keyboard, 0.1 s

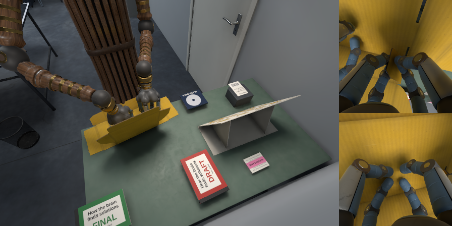R -255 831 513, 22 97 10, 91 -17 -37, 26, tips 0 -20 172, 26 0 177, 0 26 177, -20 0 173. L -128 800 550, 5 90 -44, 16 43 89, 1, tips 0 9 176, 12 -3 178, 1 -11 178, -12 6 178. Base. Camera 849, -2 81 58, 100 2 0

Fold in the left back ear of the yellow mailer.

R> z13 index 1 0 0 middle 0 1 0 ring -1 0 0 L> a1 f6 s1 x1
